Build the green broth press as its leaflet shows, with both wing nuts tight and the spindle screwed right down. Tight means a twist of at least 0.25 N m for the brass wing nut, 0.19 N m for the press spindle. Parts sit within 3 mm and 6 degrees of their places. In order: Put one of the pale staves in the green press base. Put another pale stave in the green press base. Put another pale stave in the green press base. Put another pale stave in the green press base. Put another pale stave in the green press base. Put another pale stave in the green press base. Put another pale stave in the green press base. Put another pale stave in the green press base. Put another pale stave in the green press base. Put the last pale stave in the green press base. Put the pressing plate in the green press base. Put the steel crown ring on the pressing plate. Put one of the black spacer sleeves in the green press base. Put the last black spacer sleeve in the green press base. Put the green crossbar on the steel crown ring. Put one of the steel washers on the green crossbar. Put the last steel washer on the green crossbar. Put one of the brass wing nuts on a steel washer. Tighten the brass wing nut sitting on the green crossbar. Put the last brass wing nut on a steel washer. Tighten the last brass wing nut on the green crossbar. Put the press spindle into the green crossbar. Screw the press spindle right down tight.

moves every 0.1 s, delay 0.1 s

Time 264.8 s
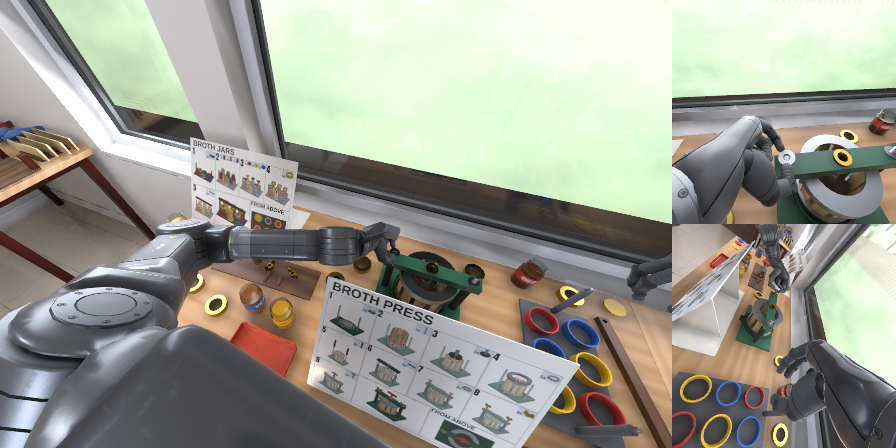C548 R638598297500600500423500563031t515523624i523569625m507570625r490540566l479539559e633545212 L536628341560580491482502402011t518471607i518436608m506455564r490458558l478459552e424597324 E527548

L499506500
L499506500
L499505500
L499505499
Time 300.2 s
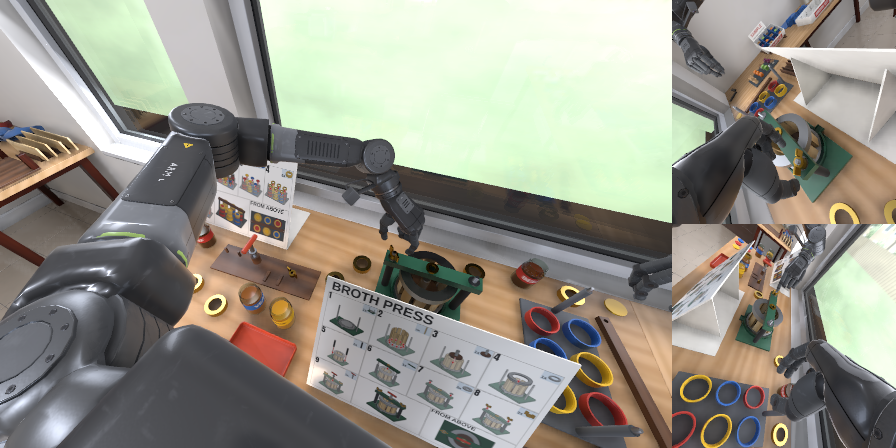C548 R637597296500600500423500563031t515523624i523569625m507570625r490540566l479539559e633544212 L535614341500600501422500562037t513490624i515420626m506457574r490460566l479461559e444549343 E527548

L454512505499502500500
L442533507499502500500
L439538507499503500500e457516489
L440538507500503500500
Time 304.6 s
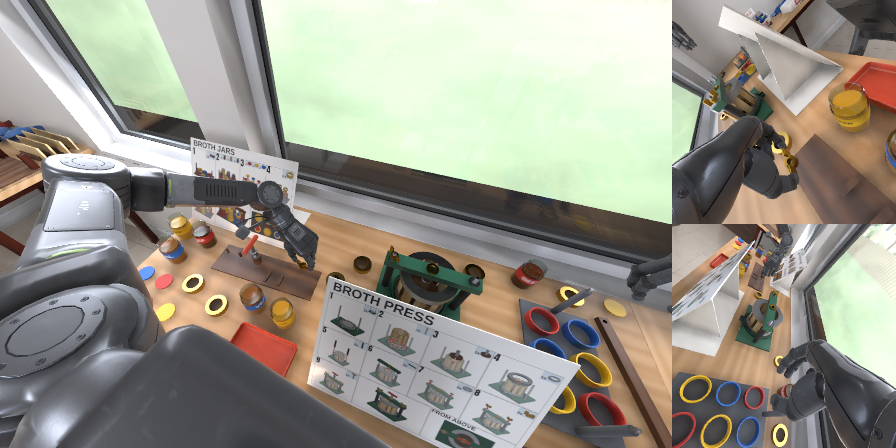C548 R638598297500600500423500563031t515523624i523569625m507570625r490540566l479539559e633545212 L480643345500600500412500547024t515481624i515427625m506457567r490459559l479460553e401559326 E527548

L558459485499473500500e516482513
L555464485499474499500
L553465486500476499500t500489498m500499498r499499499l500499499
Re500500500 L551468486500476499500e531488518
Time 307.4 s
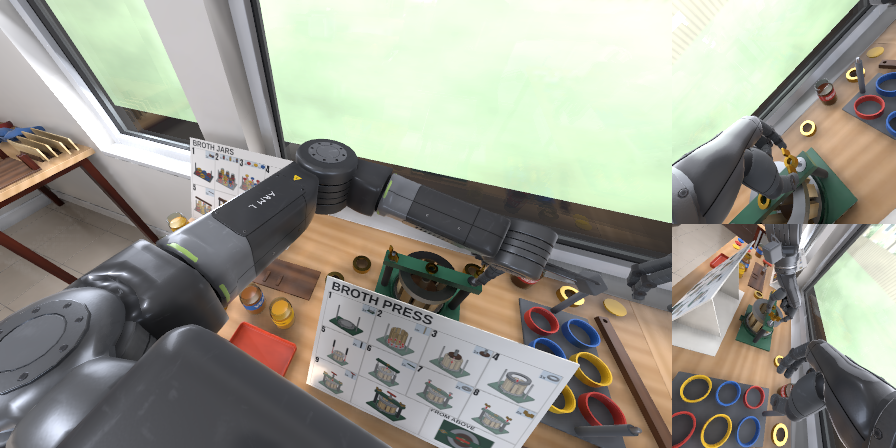C548 R637598297500600500423500563031t515523624i523569625m507570625r490540566l479539559e632544212 L582618322500600500444500417025t515481624i515427625m506456563r490458556l478459551e494560331 E527548

L499499500
L499500500
L499502500500500499500
L499503501
L499504501
L499504500
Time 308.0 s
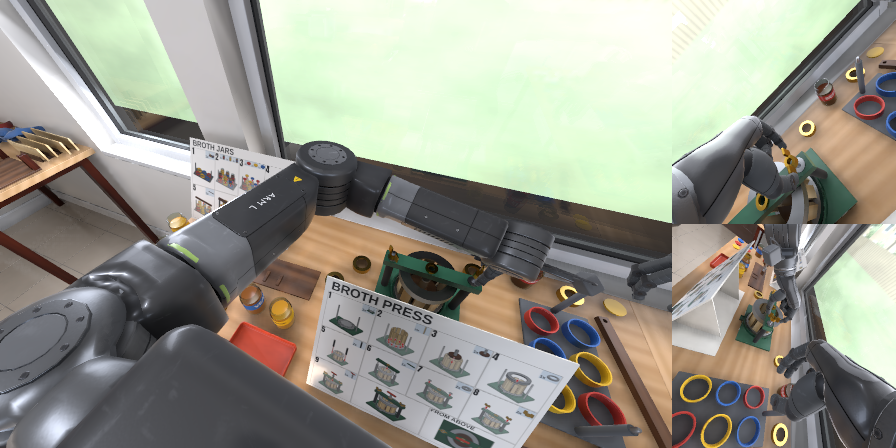C548 R637598297500600500423500563031t515523624i523569625m507570625r490540566l479539559e632544212 L582619322501600500444500417025t515481624i515427625m506456563r490458556l478459551e494561331 E527548

L499505499
L498504500
L498504500
L498504500
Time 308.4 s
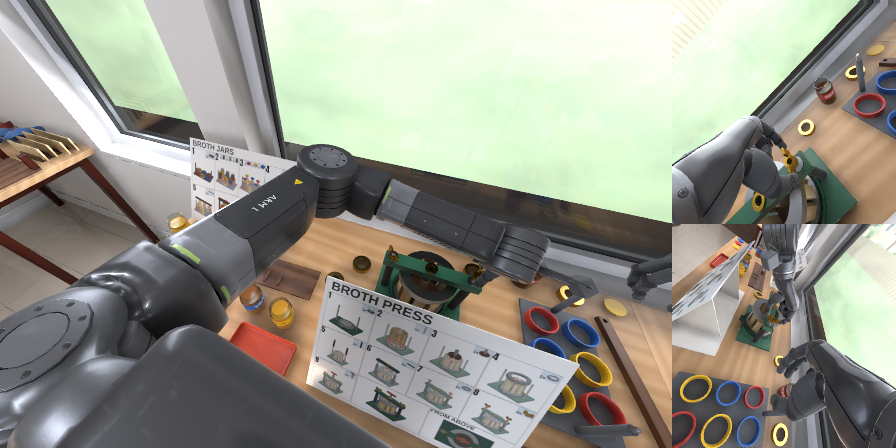C548 R637598297500600500423500563031t515523624i523569625m507570625r490540566l479539559e632544212 L582621322501600500444501417025t515481624i515427625m506456563r490458556l478459551e494562331 E527548

L499505499
L499504499
L499502499
L499499500
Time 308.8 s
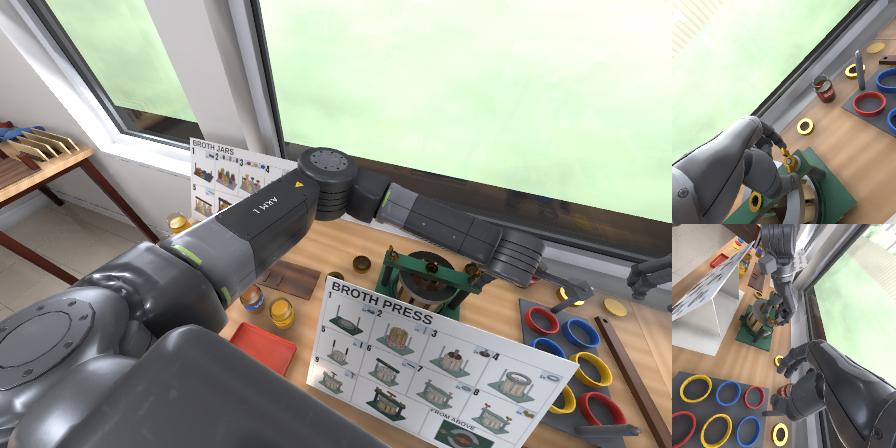C548 R637598297500600500423500563031t515523624i523569625m507570625r490540566l479539559e632544212 L582623322501600500444501417025t514481624i515427625m506456563r490458556l478459551e494563331 E527548

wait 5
Lt501490499i501509499m500499500r500499499l500499500
Lt500496500i500504500
Lt500501500i500499500m500501500r500501500l500501500
Lm500501500r500501500l500501500
Lt500501500i500498500
L498499499t500502500i500498500
Li500498500
Lm500500501r500500501l501500501
Li500499500m500501505r500502503l501502502
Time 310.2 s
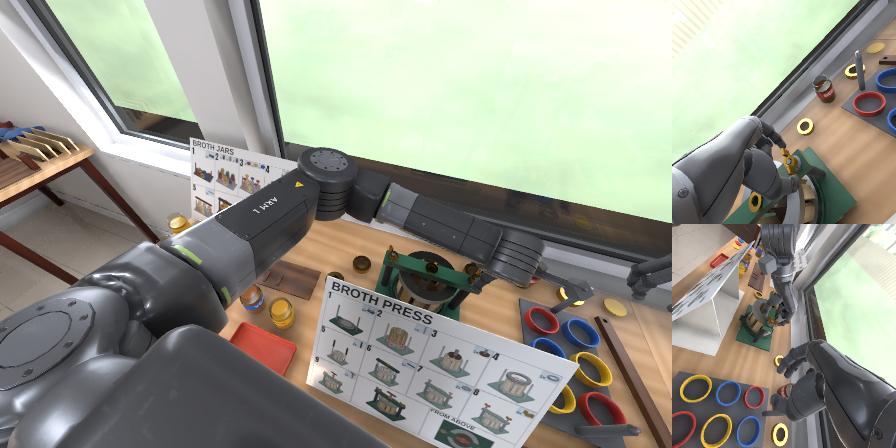C548 R637598297500600500423500563031t515523624i523569625m507570625r490540566l479539559e632544212 L582623322501600500444500417030t514485625i515424625m506456563r490458556l478459551e494563331 E527548

L504499498t501500500m500500506r500501505l501501505e504507496
L512499496m500500506e510512491
L513500498m500500506r500498505l500500503e513514489
L509500503i500499500m500500505r500499504l500500502e506512493
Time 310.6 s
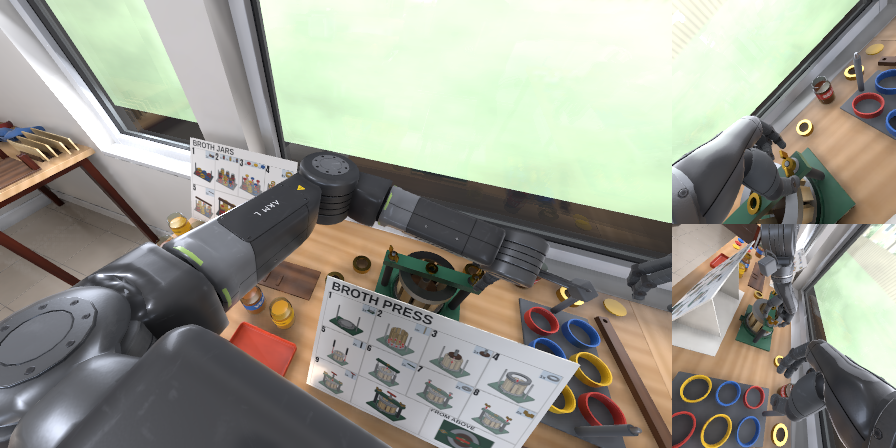C548 R637598297500600500423500563031t515523624i523569625m507570625r490540566l479539559e632544212 L585623321501600500444500417030t515485625i515423625m506456570r490460561l478461556e497567328 E527548

L501501505e500511497
L494502502r500500502l501500502e496511500
L488501502500499500500r500501501e493508503
L484500505r500501501l500500502
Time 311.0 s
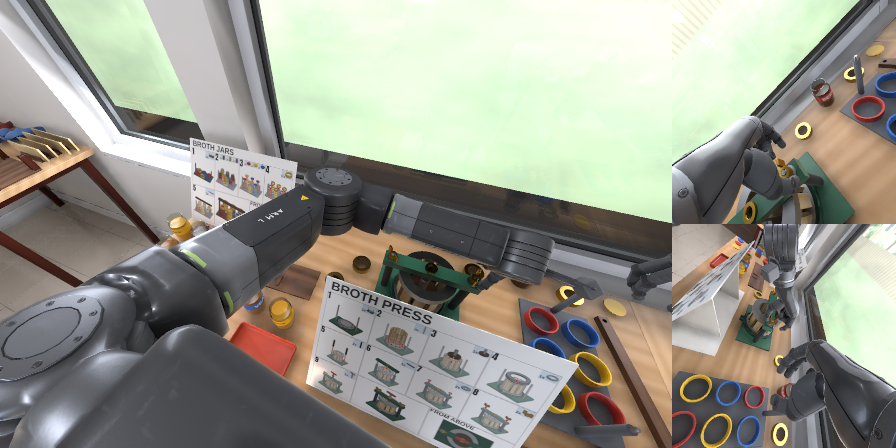C548 R637598297500600500423500563031t515523624i523569625m507570625r490540566l479539559e632544212 L585624323501600500444500417031t515485625i515422625m506456574r490459565l479461558e495571329 E527548

L484499511r500501501l500500501
L486500516t498500500
L492499520500499500500t497500500
L499499522
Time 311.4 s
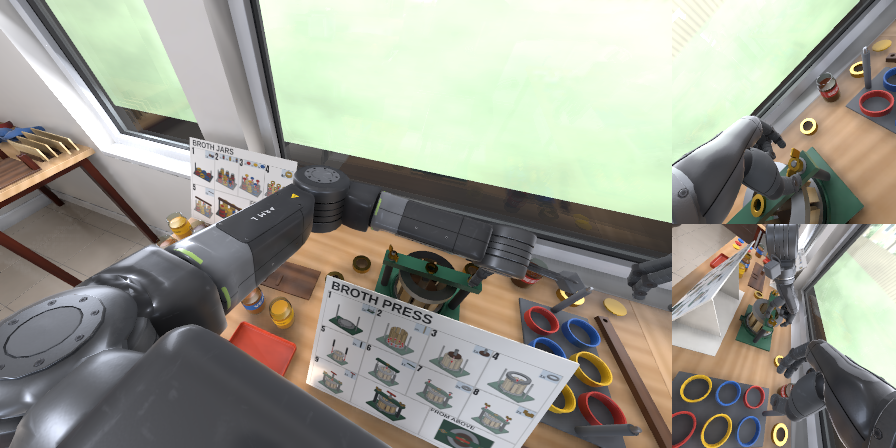C548 R637598297500600500423500563031t515523624i523569625m507570625r490540566l479539559e632544212 L580624327500600500445500416031t518485625i515422625m506456574r490460566l478461559e490571332 E527548

L508499520t496498499
L515499515t496497499
L519499506500499500500t497496499
L520498499t499495500
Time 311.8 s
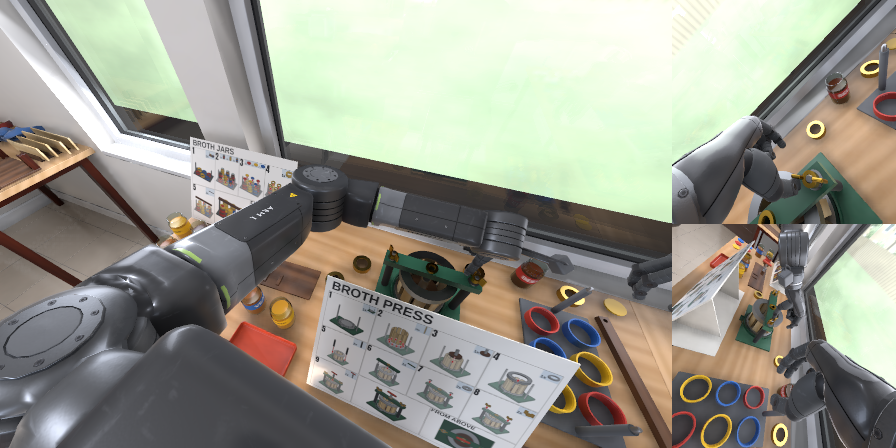C548 R637598297500600500423500563031t515523624i523569625m507570625r490540566l479539559e633544212 L584624334500600500446500416033t513488624i515422625m506456574r490460566l478461559e494571330 E527548

L518498491t501494500
L515498484t504494500e518497488
L507499479501499499500t506496500e512498491
L500499476t507498500e508500494
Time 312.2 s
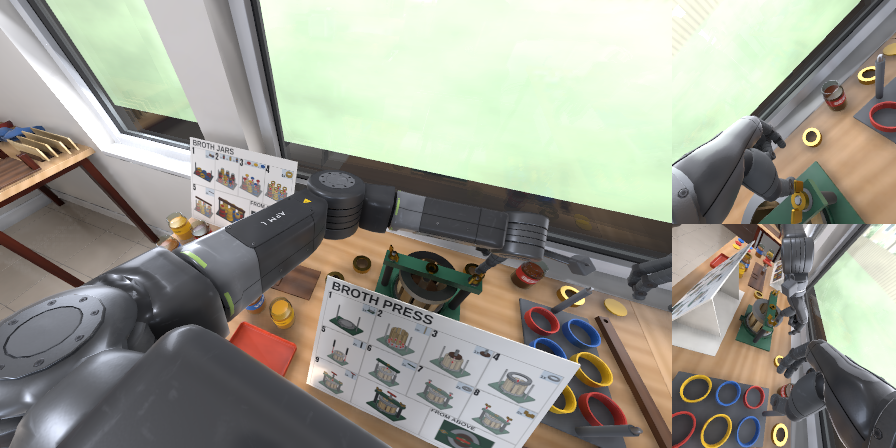C548 R637598296500600500423500563031t515523624i523569625m507570625r490540566l479539559e632544212 L591624331500600500447500415027t510481624i515422625m506456574r490460566l478461559e500570325 E527548

L491500478t506502501e500503499
L484501481500499500500t505504501e493503504
L478500489t503506501
L476500497t501506501
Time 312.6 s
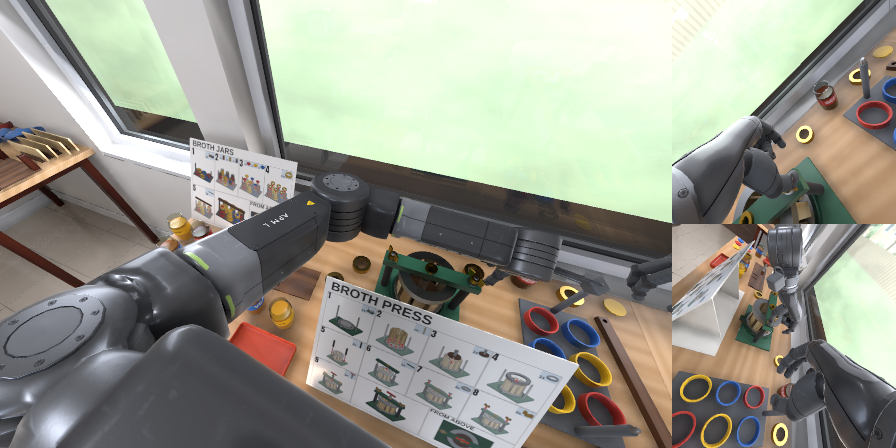C548 R637598297500600500423500563031t515523624i523569625m507570625r490540566l479539559e632544212 L588625324500600501448501415025t518479624i515422625m506456574r490460566l478461559e497571327 E527548

L478499507500499500500t498506500
L481500514t496505500
L488500519t495504500
L495499521
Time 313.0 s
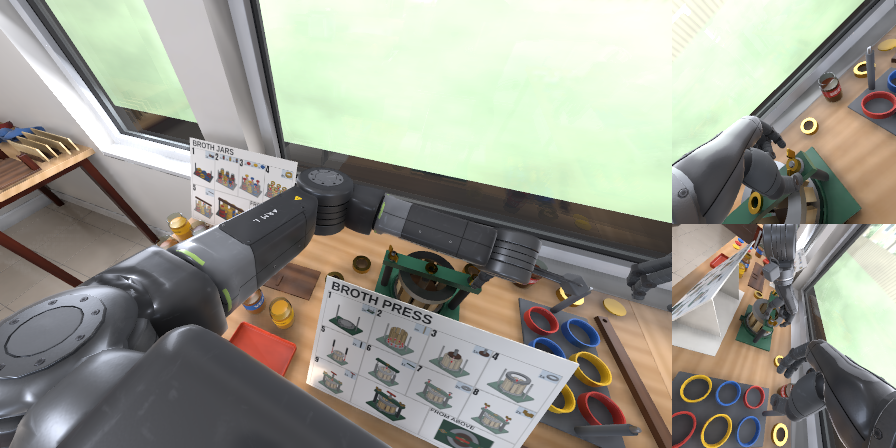C548 R637598297500600500423500563031t515523624i523569625m507570625r490540566l479539559e632544212 L580625327501600501449501414032t519486625i515422625m506456574r490460566l478461559e491572331 E527548

L504499521500499500500t494500500
L511499518t495498499
L517499511500499500500t496495499
L520498504t498493499
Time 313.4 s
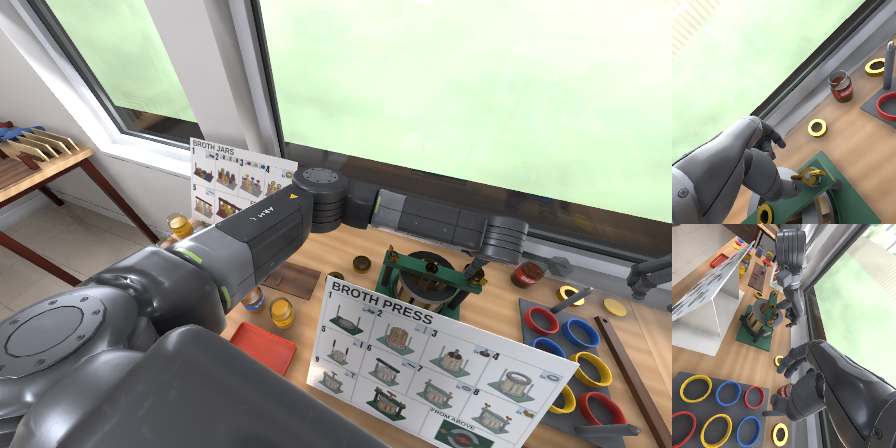C548 R637598297500600500423500563031t515523624i523569625m507570625r490540566l479539559e633544212 L583625334500600500450500414036t513491624i515422625m506456574r490460566l478461559e493571330 E527548

L520498495t500492500e521496487
L517498487500499499500t502492500e521496487
L511499481t505493500
L504499477t507496501
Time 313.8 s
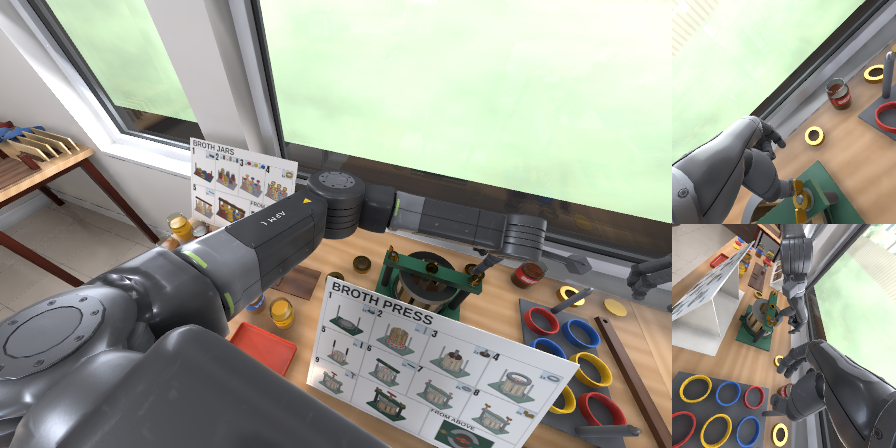C548 R637598297500600500423500563031t515523624i523569625m507570625r490540566l479539559e632544212 L590625332500600500451500413028t509482624i515422625m506456574r490460566l478461559e500570325 E527548

L496500477t507500501
L488500479500499500500t506503501
L481500485t504506501
L477500493500499500500t502507501
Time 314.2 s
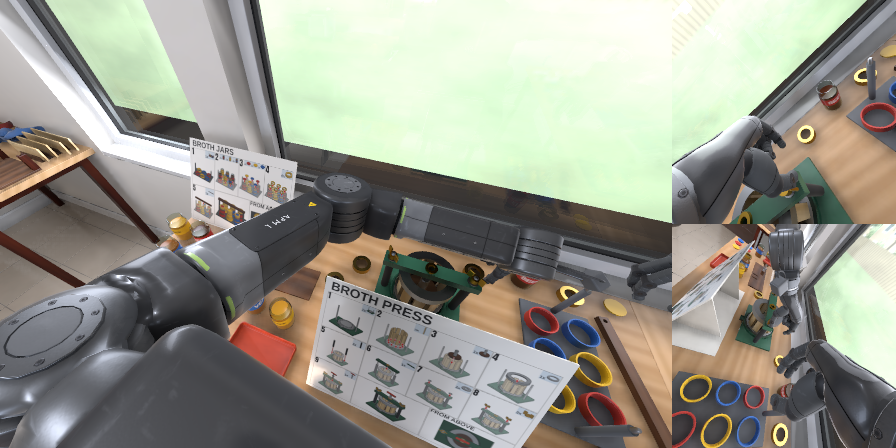C548 R637598296500600500423500563031t515523624i523569625m507570625r490540566l479539559e632544212 L588625324500600500451500413024t517478624i515422625m506456574r490460566l478461559e498571326 E527548

L476500502t499507500
L478499510500499500500t497506500
L485499516t496504500
L492499520t495503500e493495506
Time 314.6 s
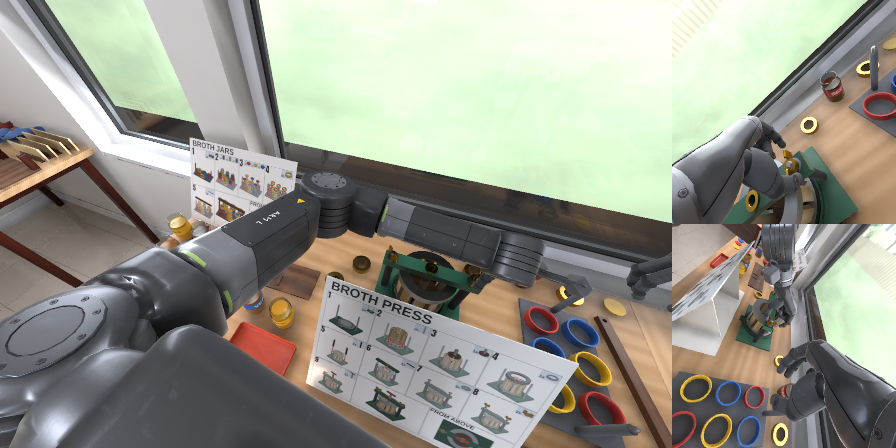C548 R637598297500600500423500563031t515523624i523569625m507570625r490540566l479539559e632544212 L581625326501600500452500412031t520485625i515422625m506456574r490460566l478461559e492572330 E527548

L500499521t494501499
L507499520500499500500t494499499
L514499515t495496499
L518498509t497494500
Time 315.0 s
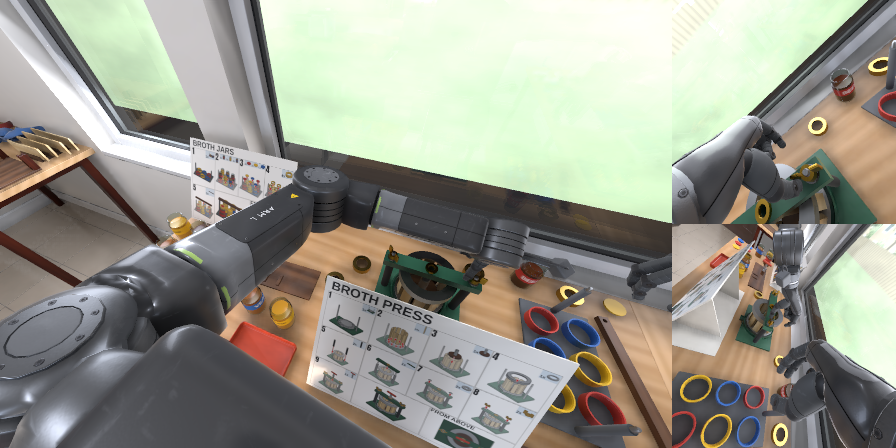C548 R637598297500600500423500563031t515523624i523569625m507570625r490540566l479539559e632544212 L582626333500600500453500412037t514491624i515422625m506456574r490460566l478461559e493571330 E527548

L520498500t499492500
L519498492501499500500t502492500
L514499484t504492500
L509499479t506494500
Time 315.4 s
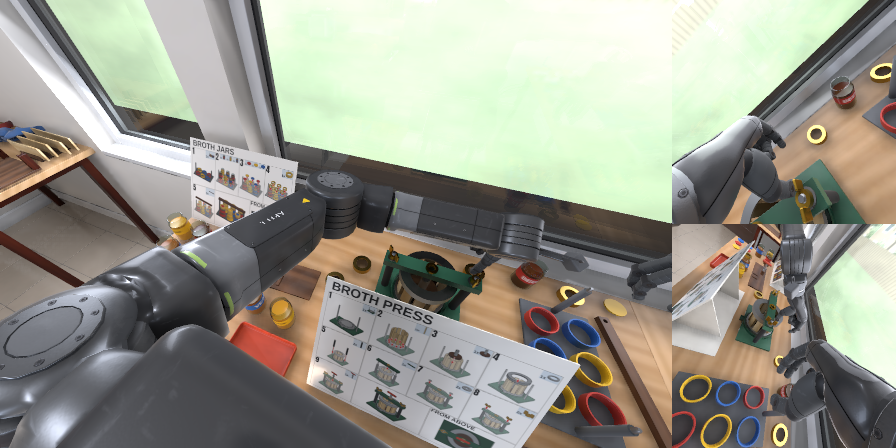C548 R637598297500600500423500563031t515523624i523569625m507570625r490540566l479539559e633544212 L589625333500600500454500411030t509484624i515422625m506456574r490460566l478461559e500571325 E527548

L500500477500499499500t507498501
L492500476t507501501
L484500481500499500500t505504501e494501504
L479500488t503506501e489500508
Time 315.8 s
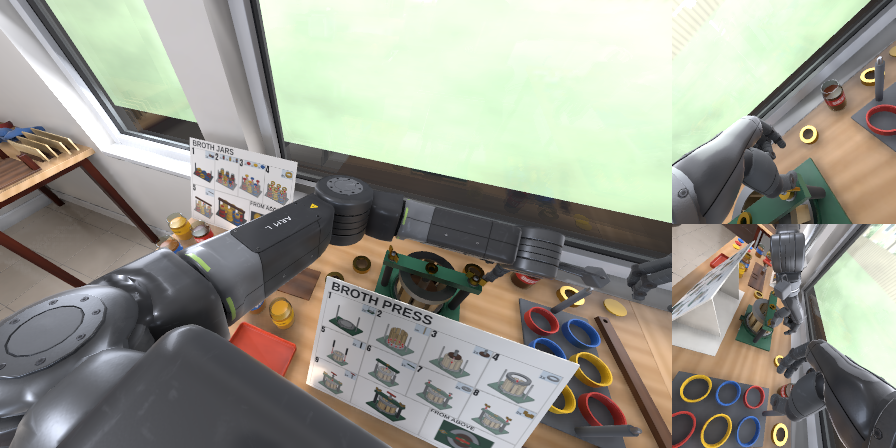C548 R637598296500600500423500563031t515523624i523569625m507570625r490540566l479539559e632544212 L589625325500600500455500411023t516477624i515422625m506456574r490460566l478461559e499572325 E527548

L477500498500499500500t501507500e486500510
L477500506t498507500
L481500513500499500500
L487499518t495504500
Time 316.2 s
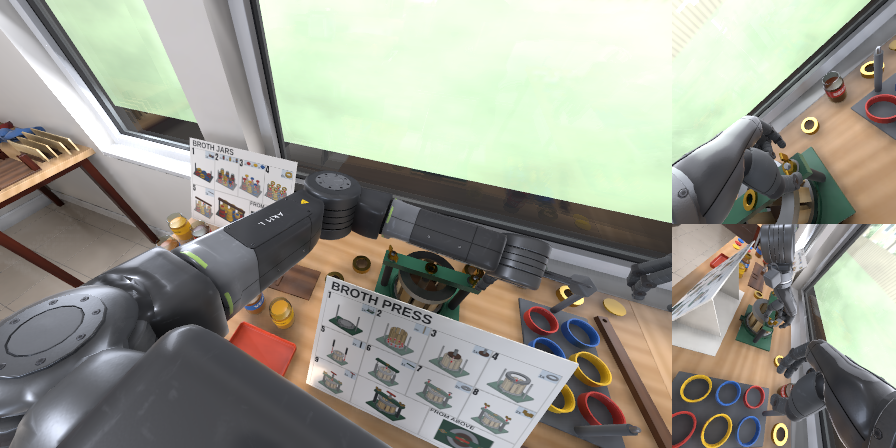C548 R637598297500600500423500563031t515523624i523569625m507570625r490540566l479539559e632544212 L581626325501600500456501410030t520484624i515422625m506456574r490460566l478461559e493572329 E527548

L495499521t494503500
L502499522500499500500t494500500
L511499518t494497500
L517498512t496495500
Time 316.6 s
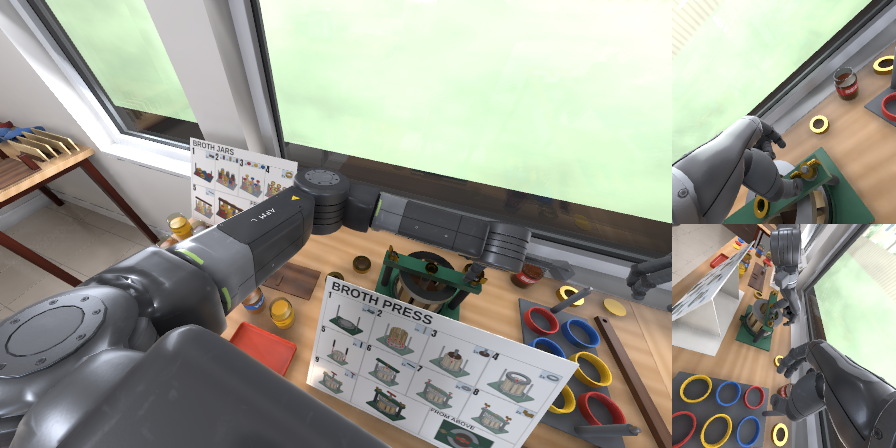C548 R637598297500600500423500563031t515523624i523569625m507570625r490540566l479539559e632544212 L580626333500600500457500410036t515490625i515422625m506456574r490460566l478461559e492572330 E527548

L520498503t498493500
L520498496500499500500t501492500
L516499488t503492500e520497487
L512499482t505494500
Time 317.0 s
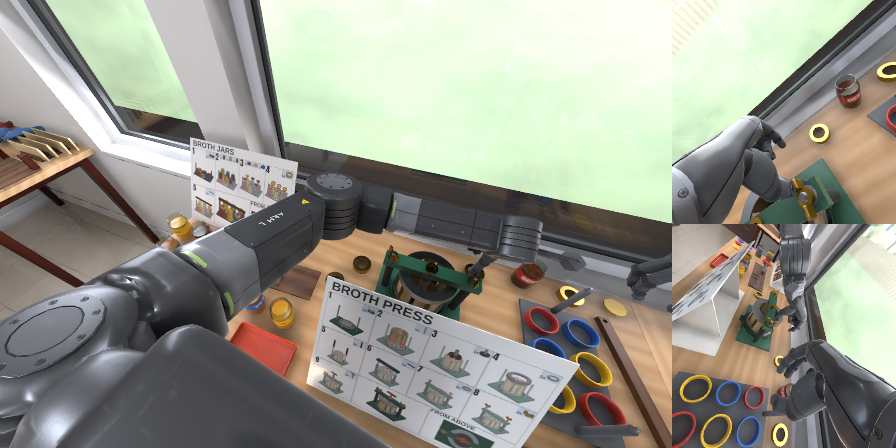C548 R637598297500600500423500563031t515523624i523569625m507570625r490540566l479539559e633544212 L588626334500600500457500410032t509486624i515422625m506456574r490460566l478461559e500571325 E527548

L505499478t507496500
L497499476500499499500t507500500
L488500479t506503500
L481500483500499500500t504506500
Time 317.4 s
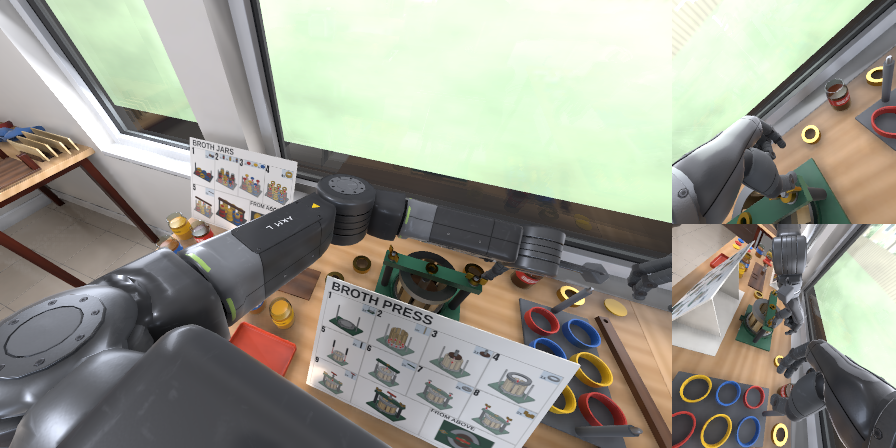C548 R637598296500600500423500563031t515523624i523569625m507570625r490540566l479539559e632544212 L589625327500600500458500409023t515477624i515422625m506456574r490460566l478461559e500571324 E527548

L478500493t502507500
L478500502500499500500t499507500
L484500506t497506500
L491499504t496504501
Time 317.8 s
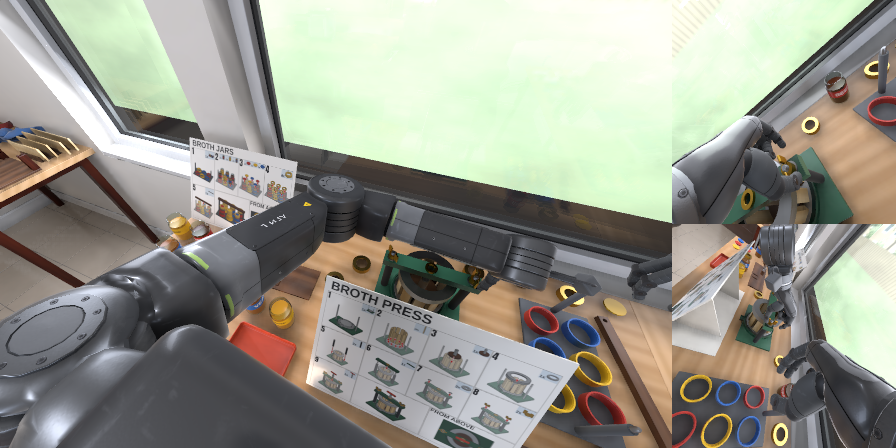C548 R637598297500600500423500563031t515523624i523569625m507570625r490540566l479539559e632544212 L582626325501600500459500409029t520483624i515422625m506456574r490460566l478461559e495573328 E527548

Lt495503501
Lt494502501
Lt493501500
L498499500t495496500i500503500
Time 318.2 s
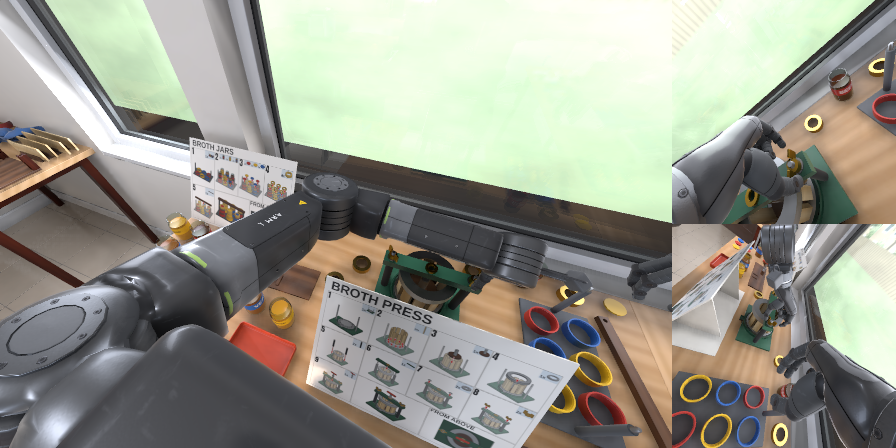C548 R637598297500600500423500563031t515523624i523569625m507570625r490540566l479539559e632544212 L581626325501600500459500409032t519486625i515422625m506456574r490460566l478461559e495573328 E527548

L498499498t497493499i501507499
L499498497t498482497i502516497m500500497r500500497l501500498
L500498496t500470492i504527492
L501498496t500470491i503525492m500500497r500500497l501500497e504496498
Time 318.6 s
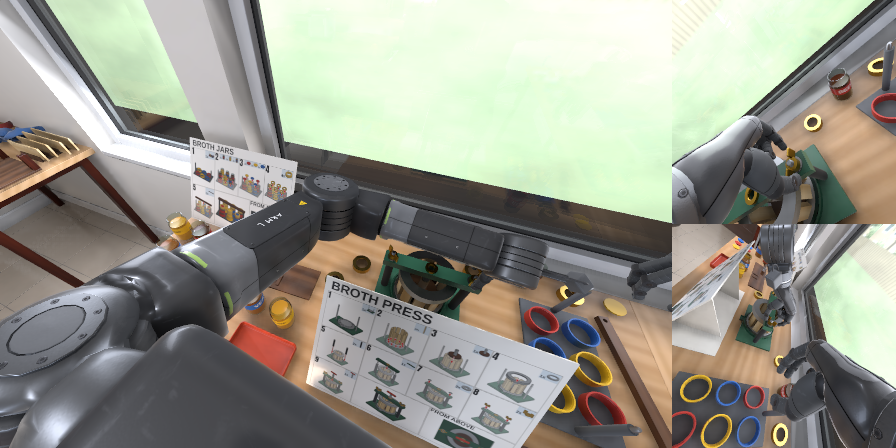C548 R637598297500600500423500563031t515523624i523569625m507570625r490540566l479539559e632544212 L582626324500600500459500409018t518478624i516435623m506456572r490460564l479461558e495573328 E527548

L500498497t500471490i503521492m500500497r500500497
L500497498t500476492i502517494m500500497r500500497l501500498
L499498497t501475491i503519492m500500497r500500497l500500498
L499499497501504500500t501477492i502519492m500500497r500500497l500500498
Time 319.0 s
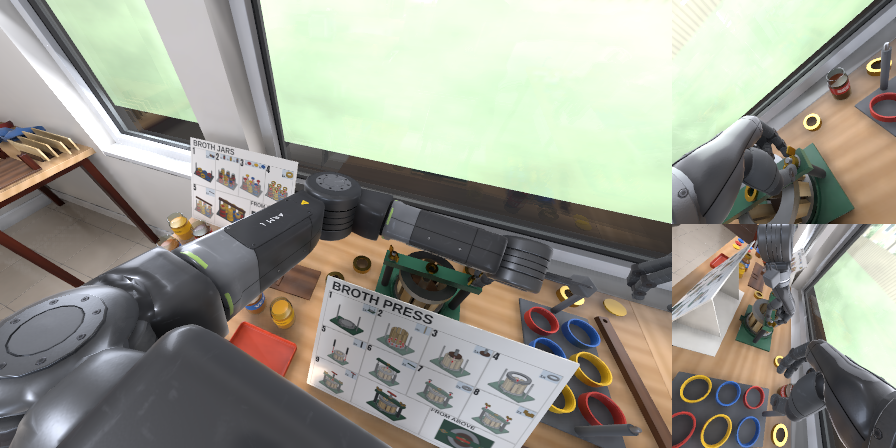C548 R637598297500600500423500563031t515523624i523569625m507570625r490540566l479539559e633544212 L582625323500600500460500409000t518465622i517444622m506456568r490460561l479461555e496572328 E527548

L499500497500514500500t499487496i499511496m500500497l500500498
L502501496500523500500t498494499i491503499m500500497r500499497l500499498
L501501497500528500500t499498500i492500500m500500497l500499498
L497501500500529500500t502502501i497499500m500499498e480495513
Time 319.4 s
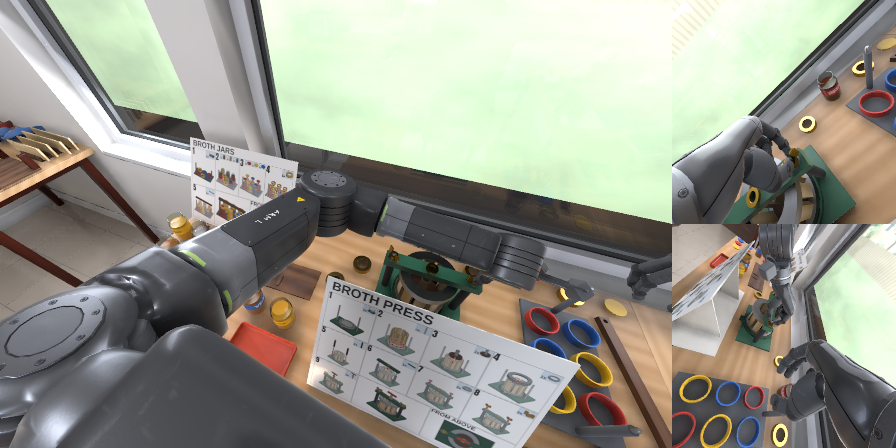C548 R637598297500600500423500563031t515523624i523569625m507570625r490540566l479539559e632544212 L582625322500600501442501418000t514464622i518443623m506456564r490460558l479460552e491571331 E527548

L497502500499529500500t502504501i499497501r500499499l500499499
L498502500499529500500t499506501i499496501m500499501r499498500l500499500
L499502499500529500500t496507502i499497501m500500502r499499501l500500501
L499501499500530499500t497506501i500497500m500501504r500500503l501501503
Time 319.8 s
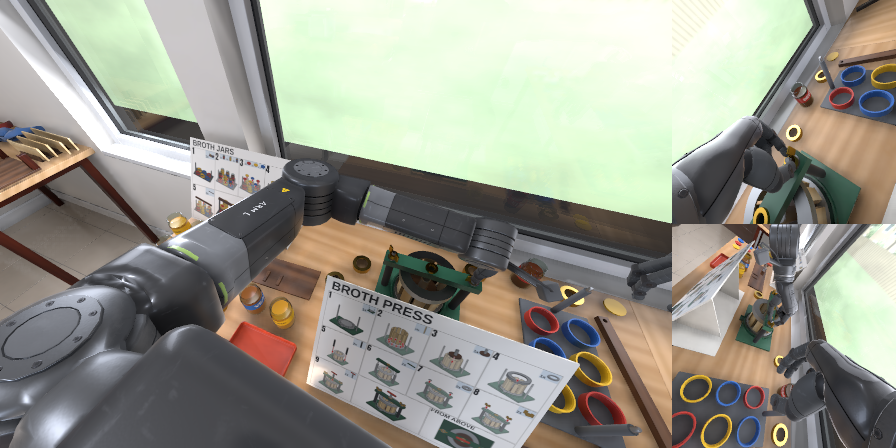C548 R637598297500600500423500563031t515523624i523569625m507570625r490540566l479539559e633544212 L582625323500600500416500446006t517468623i516438624m507455564r490458557l478459552e485569335 E527548

L499500499500529499500t498504501i500498500m500501504r500501503l501501503e489493506
L498499499500529500500t499500500m500501504r500501503l501501503
L499499499500529500500t497501500m500500504r500500503
L499499498499529499500r500500503l500500502
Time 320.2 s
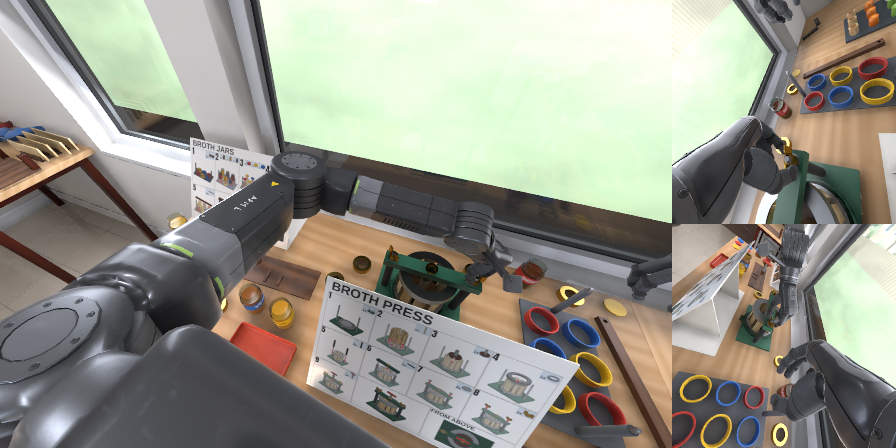C548 R637598296500600500423500563031t515523624i523569625m507570625r490540566l479539559e633544212 L582626323500600501401500483010t521470624i515434625m507457568r490459561l479460555e481567336 E527548

L499499498499529499500m500500502l500500502
L499499497500528499500t493499500i501503500l500500501
L499499496500522500500t493496500i501506499m500500499r500500499l500500499
L499499496500516500500m500500497r500500497l500500498
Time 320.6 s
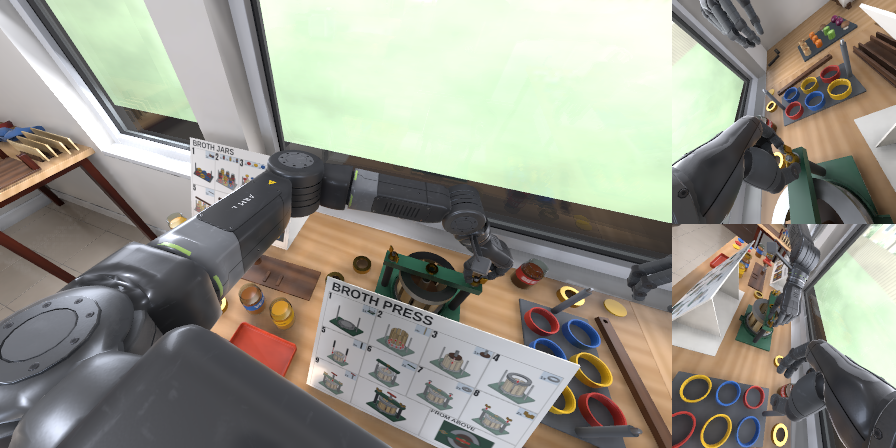C548 R637598296500600500423500563031t515523624i523569625m507570625r490540566l479539559e632544211 L582626323500600500402500519010t524470624i515434625m507457571r490459563l479460557e481568336 E527548

L499499496500512500500t491498500i501504499l501499498
L498499495500512500500t490500500m500499498r500499498l500499498
L498499499500498500500
Ll501500500
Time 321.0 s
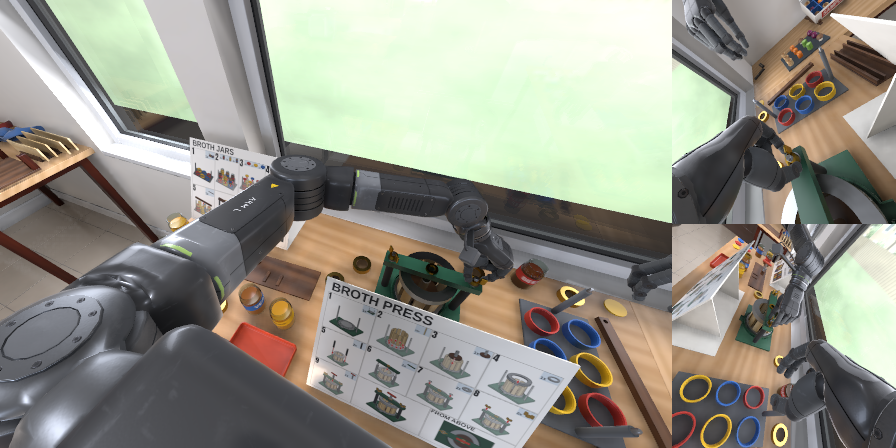C548 R637598296500600500423500563031t515523624i523569625m507570625r490540566l479539559e632544211 L582625323500600500405500531010t526470624i515434625m507456567r490459560l478459554e482569335 E527548

Li501503500m500500501r500500501l501500501
hold
hold
L499498499500493500500t493499499
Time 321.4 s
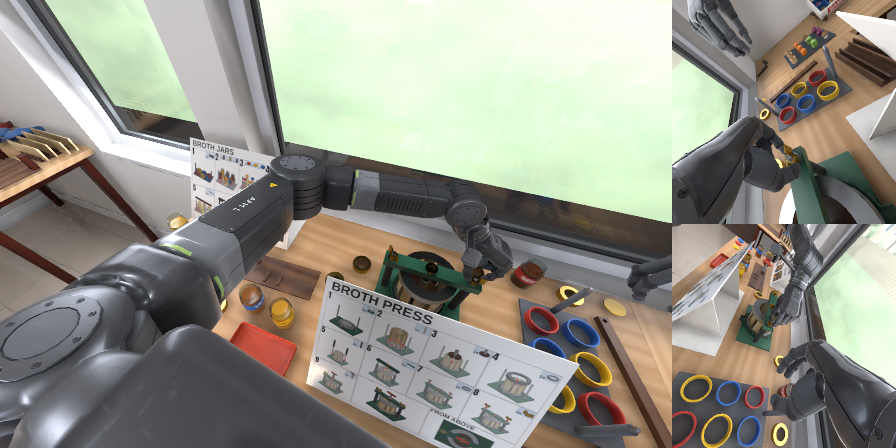C548 R637598296500600500423500563031t515523624i523569625m507570625r490540566l479539559e632544212 L582625323500600500403500525010t524470624i515434625m507456568r490458561l479459555e481569336 E527548

L499498499500486500500t492501500i500501499m499500502r500501501l500501501
L498497499500482500500t492503500i500499500m499499503r500500502l500500502
L498497500500481500500t493504500i500497500m499499504r500500502l500500502
L499497501500480499500t494504500m500500502r500500502l500500502
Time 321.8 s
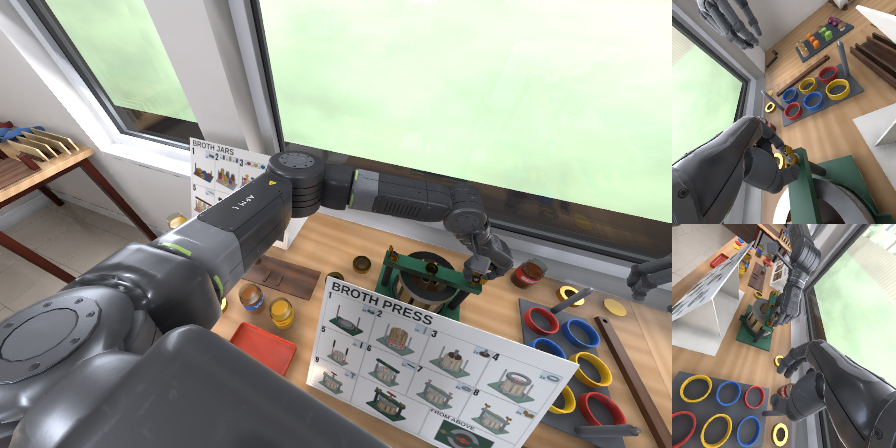C548 R637598296500600500423500563031t515523624i523569625m507570625r490540566l479539559e632544212 L582625323500600500400500506012t520472624i515434625m506456570r490459562l479460556e480567337 E527548

L499496501500481499500t495503500m500500502r500500502l500500502e503494500
L498490500500487500500t495502500m500500502r500500502
L498480500l500501501
L497466500t497500500r500501501
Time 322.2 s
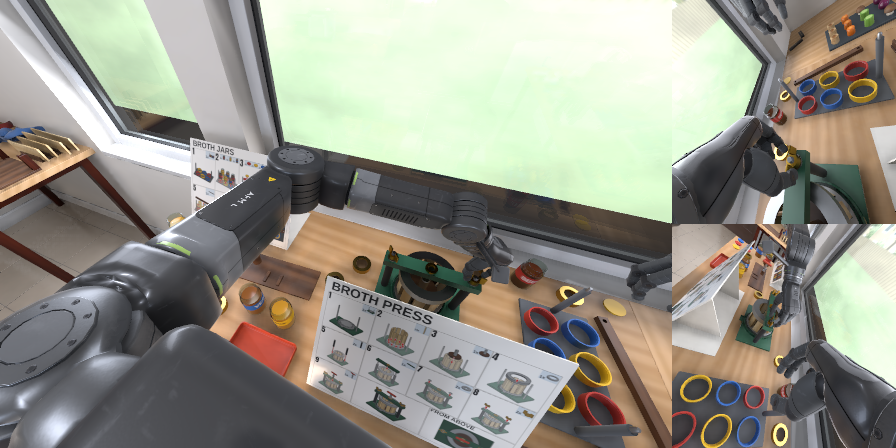C548 R637598297500600500423500563031t515523624i523569625m507570625r490540566l479539559e632544212 L582623323500600500401500485018t515476624i515432625m506456573r490459565l478460559e481564337 E527548

L493456501t500499500m500501501
L479460504500502500500t502499500r500501501l501500501
L464475509500504500500t502499500e465484512
L447494514500505500500
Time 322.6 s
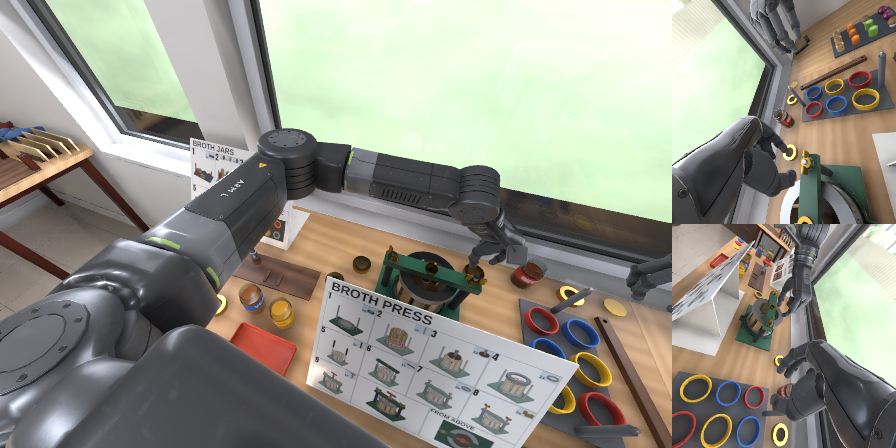C548 R637598297500600500423500563031t515523624i523569625m507570625r490540566l479539559e632545212 L577609324500600500401500486016t514475624i515432625m506457574r490460566l479461560e473557341 E527548

L435507517500506500500
L428514519500507500500
L428516519500507500500e430507500
L430515518499507501500e431505494
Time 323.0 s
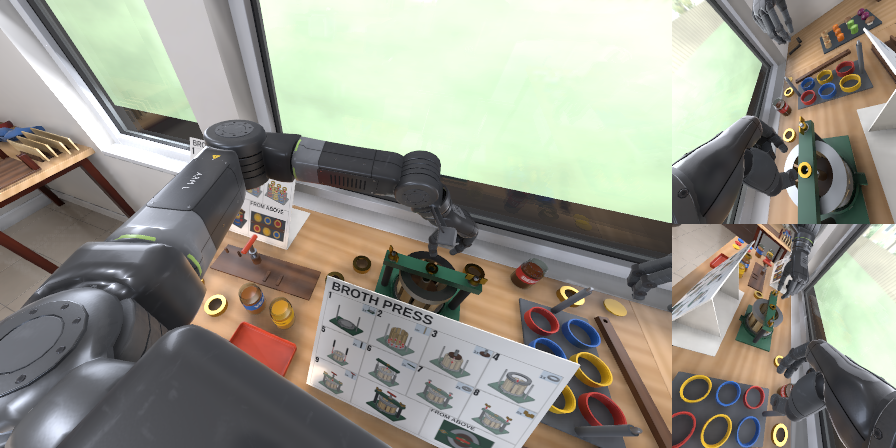C548 R637598296500600500423500563031t515523624i523569625m507570625r490540566l479539559e633544212 L552611331501600501400501494016t514475624i515432625m506457574r490460566l479461560e446558343 E527548

L430516517499507501500e433502489
L430516518499507501500
L428516519500507500500
L429514519500507500500
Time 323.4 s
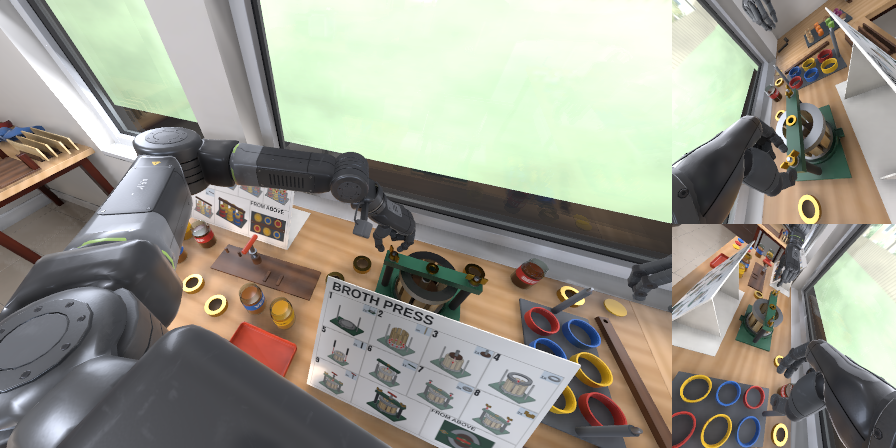C548 R638598296500600500423500563031t515523624i523569625m507570625r490540566l479539559e633544212 L525617338501600500400501503016t515475624i515432625m506457574r490460566l479461560e420559337 E527548

L428515519500506501500
L429515519499506501500e451498469
L429516519499507500500e456496468
L428516519500507500500e461495468
